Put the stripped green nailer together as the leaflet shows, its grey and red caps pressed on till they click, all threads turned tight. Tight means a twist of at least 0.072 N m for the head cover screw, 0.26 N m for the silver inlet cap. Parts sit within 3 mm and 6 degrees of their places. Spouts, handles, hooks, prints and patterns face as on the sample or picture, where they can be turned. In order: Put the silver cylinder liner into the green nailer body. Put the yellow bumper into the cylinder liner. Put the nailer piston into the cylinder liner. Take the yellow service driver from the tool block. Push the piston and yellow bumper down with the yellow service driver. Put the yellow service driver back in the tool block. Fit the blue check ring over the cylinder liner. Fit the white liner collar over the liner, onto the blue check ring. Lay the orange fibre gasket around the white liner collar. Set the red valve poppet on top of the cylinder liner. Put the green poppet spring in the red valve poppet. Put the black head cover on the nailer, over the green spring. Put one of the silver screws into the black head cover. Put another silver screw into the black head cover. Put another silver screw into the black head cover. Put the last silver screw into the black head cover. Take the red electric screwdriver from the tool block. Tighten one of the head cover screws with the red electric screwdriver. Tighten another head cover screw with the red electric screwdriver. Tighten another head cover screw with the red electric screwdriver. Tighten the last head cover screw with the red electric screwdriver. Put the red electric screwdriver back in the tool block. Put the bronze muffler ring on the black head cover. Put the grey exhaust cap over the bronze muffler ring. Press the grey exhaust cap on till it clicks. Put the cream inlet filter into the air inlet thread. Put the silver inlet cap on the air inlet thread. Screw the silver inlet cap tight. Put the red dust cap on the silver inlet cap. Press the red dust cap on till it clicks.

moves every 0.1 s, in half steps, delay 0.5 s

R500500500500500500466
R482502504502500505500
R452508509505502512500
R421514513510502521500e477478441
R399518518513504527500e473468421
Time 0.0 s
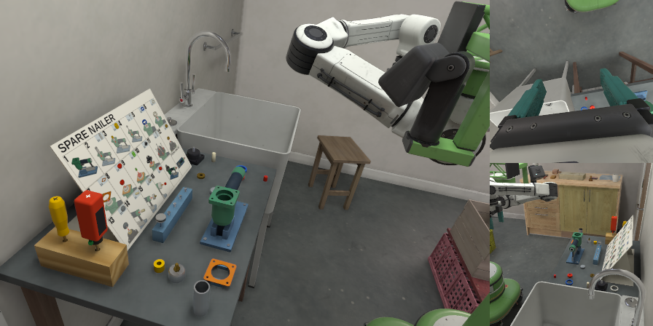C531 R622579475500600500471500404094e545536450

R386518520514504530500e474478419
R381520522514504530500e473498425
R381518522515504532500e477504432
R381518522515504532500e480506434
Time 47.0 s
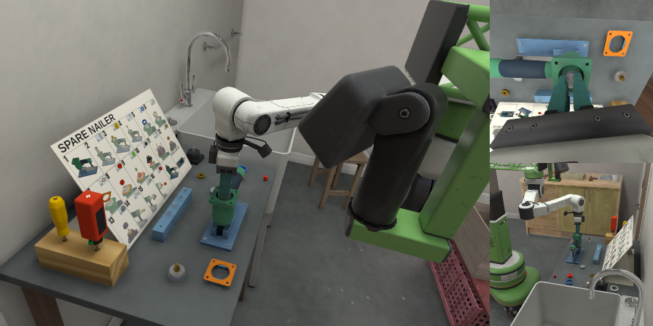C531 R501623414500600500497500400013e581569445

R448460482
R422460473500504500500
R405464467500506500500e395468489
R396468462500508500500
R396470462500506500500
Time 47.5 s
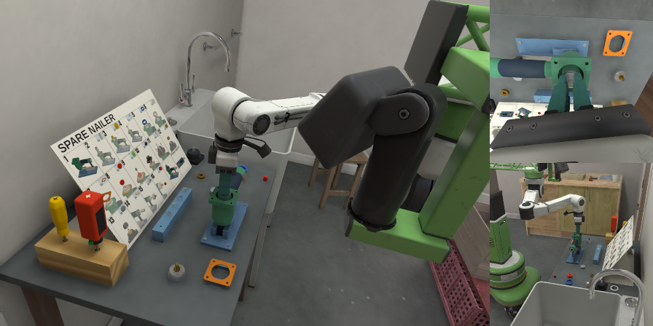C531 R500622414500600500497500400013e581569445

R395470464499506502500
R395470464499506502500
R395472464500506500500e405474453
R397472465502506501500
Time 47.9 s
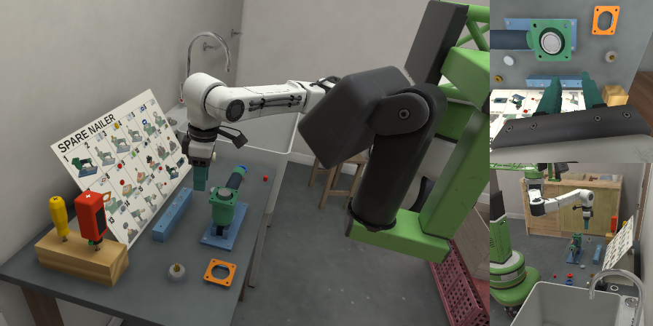C531 R483614408500600500494500400040e564564444

R397470465501506503500
R395470464501506503500
R395472464500504500500
R395474464500504500500e411480411
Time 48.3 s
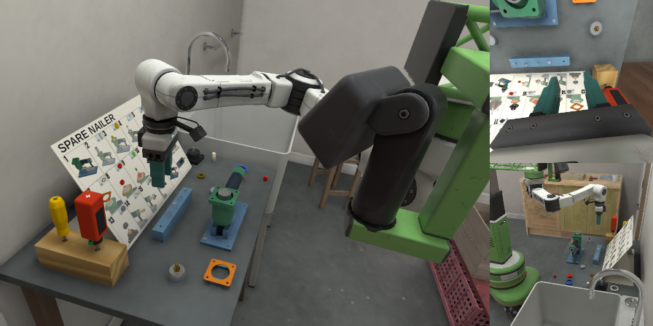C531 R461608400500600500489500401042e542560437

R394478466501506503500e415478402
R396490466501508503500
R411522472502508501500
R431548478502506501500
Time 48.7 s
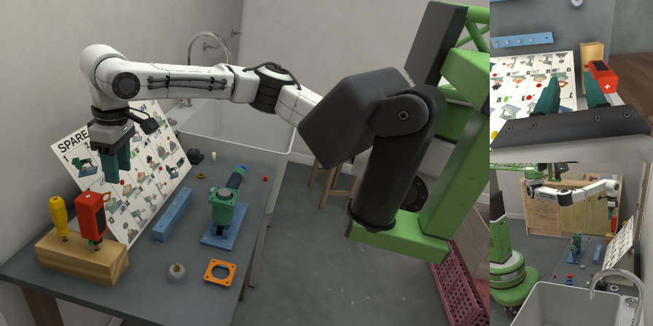C531 R439602392500600500485500401042e522555424

R461554489
R486546497501502503500
R498526504
hold
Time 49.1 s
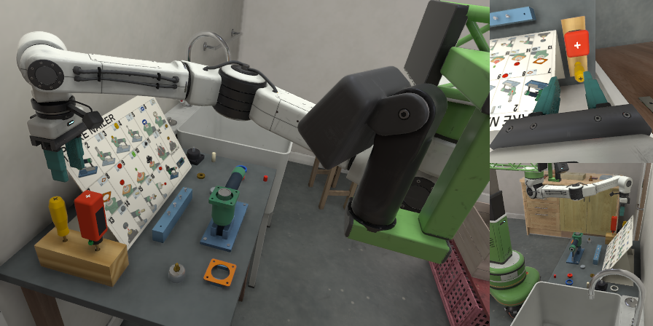C531 R417599385501600499480499402042e503552403

hold
hold
hold
hold
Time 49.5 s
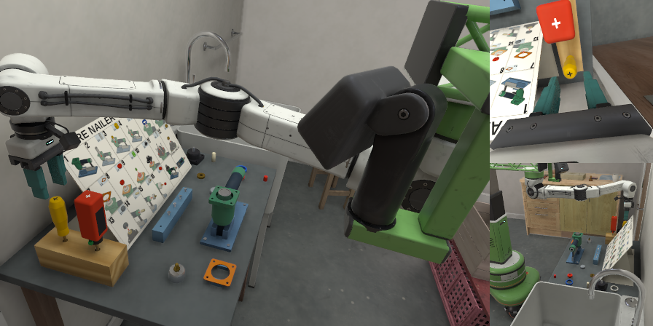C531 R410608383500600500478500402042e496557390

R503512504500502500500
R504528505
R503544504501502498500
R502554501e501524503
R501558498e501522503
R502556501
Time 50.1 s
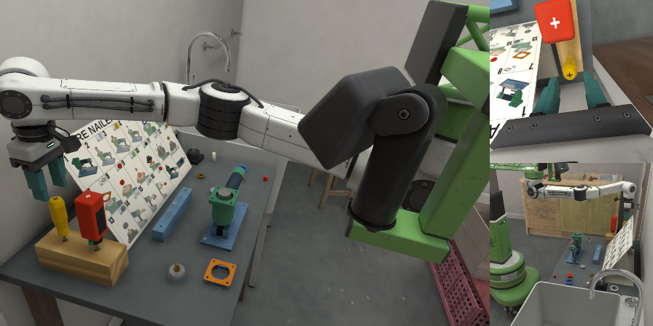C531 R410609383500600500478500402042e496558391

R500546500
R500530500
R500514500
hold
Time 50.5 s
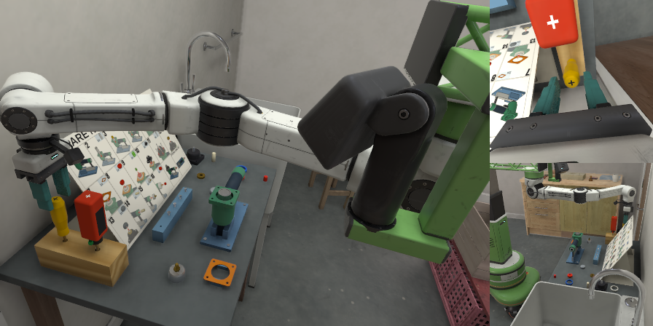C531 R411618383500600500477500403042e496562392

hold
R502500501500500500474
hold
hold
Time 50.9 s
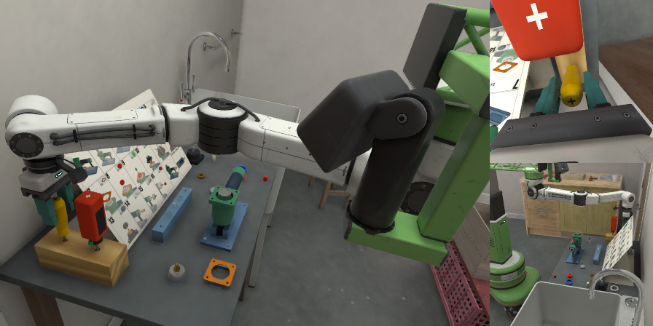C531 R411627383500600500477500403042e496567392

hold
hold
hold
hold
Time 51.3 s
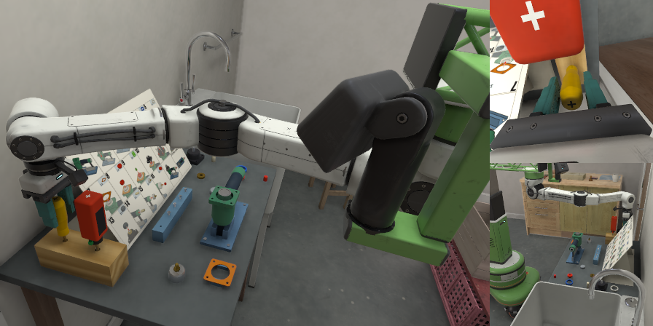C531 R411628383501600500477500403042e496567392

hold
R500484500
R501468498
R501448498
R500436500
R500426500
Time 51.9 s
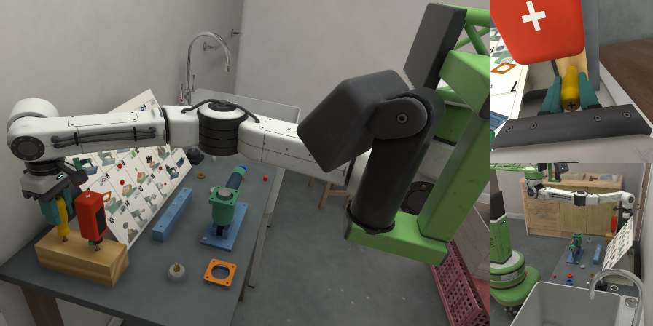C531 R411628383501600500477500403027e496567392

R503420499
R504408502e503448495
R508398506e505438494
R521396515
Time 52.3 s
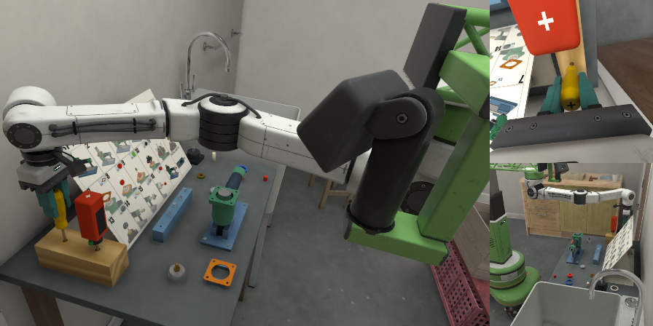C531 R411621383500600500477500403027e496564392

R539404529
R560424549
R574450561
R584476568e573484598
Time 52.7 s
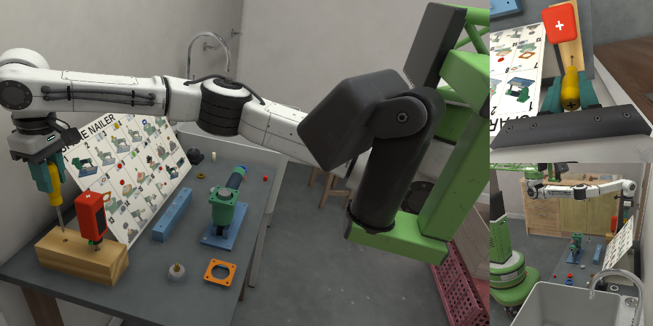C531 R411603383500600500477500403027e496556391

R588488570e580486593
R593494568e589470584
R595496565499500497500e590474574
R599496556e596480567
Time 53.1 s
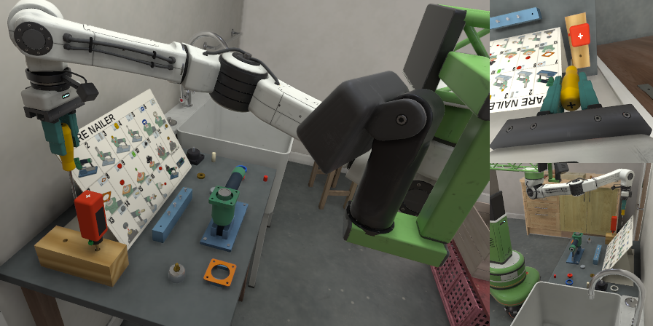C531 R421585391500600501477501403027e502545399

R602498546
R609496534
R611496521
R614496509e602496542
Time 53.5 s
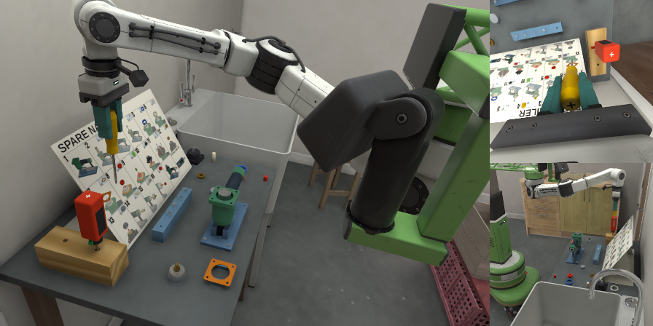C531 R437583403500600501477501403027e519541419

R614498502496500498500e602492533
R614498498e603494526
R612498497e602500521
R608504495499500497500e598502515
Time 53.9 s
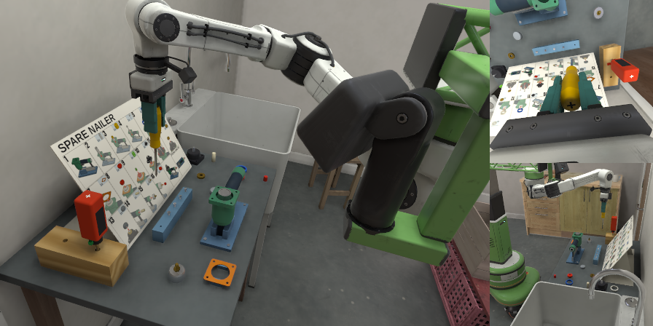C531 R461582414501600501477501403027e540538432

R597512496e589508510
R564524499e557516507
R530530499e529518506
R507522499
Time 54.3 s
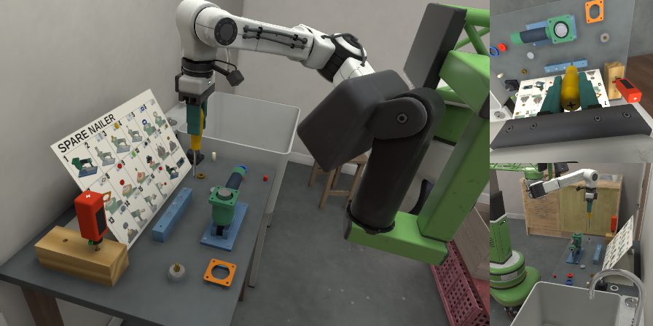C531 R485581414501600500477500403027e562537440

hold
hold
hold
R498504499
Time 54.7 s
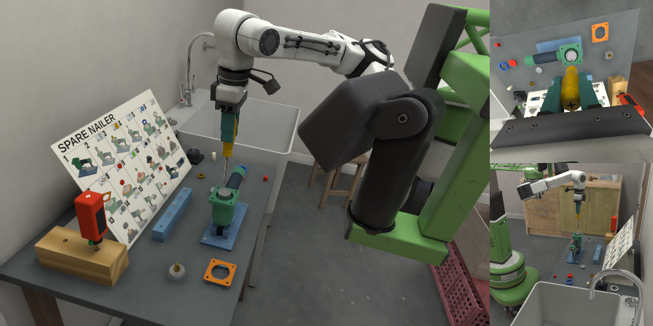C531 R501584414502600500477500403027e580539442

R500510500
R500516500
R500516500
R500518500
R500518500
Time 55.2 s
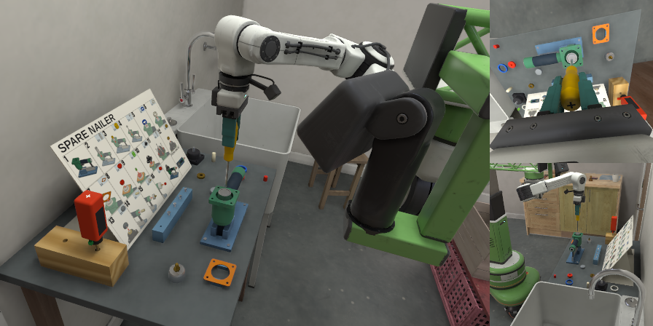C531 R502586414502600500477500403027e581540442

R500520500
R500520500
R502514501502500501500
hold
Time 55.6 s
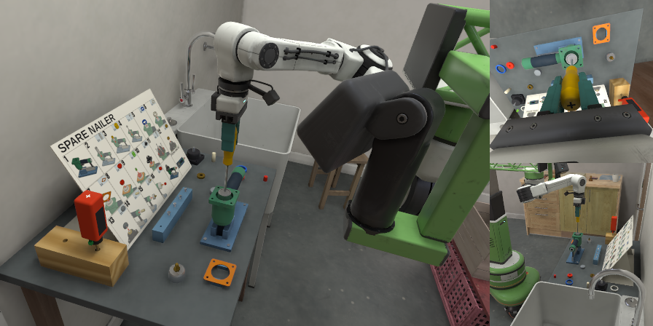C531 R501590414502600499477500403027e580542443

hold
R500504500
hold
R500510500
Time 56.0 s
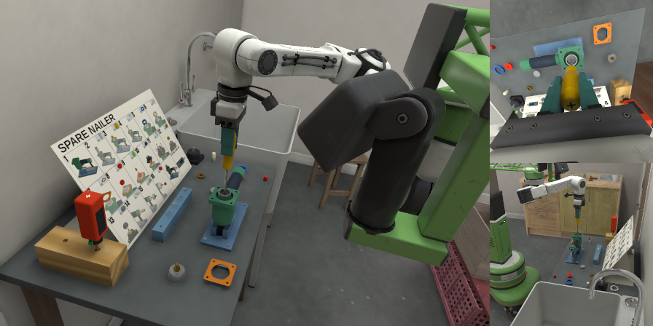C531 R501593414502600499477500403027e580544443

R500520500
R500532500
R500538500
R500538500
R502536501
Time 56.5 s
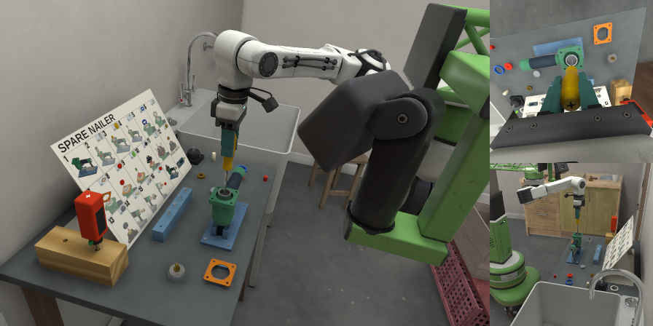C531 R502593414502600500477500403027e581545443

R502526501
R500516500
R500510500
hold
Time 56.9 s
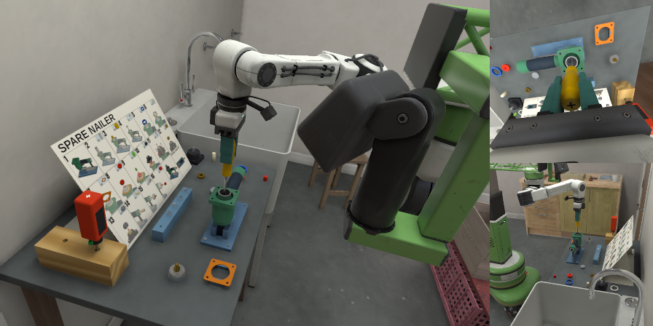C531 R501599414502600500477500403027e580548444

hold
R502500501
R502486501
R500464500e500472496
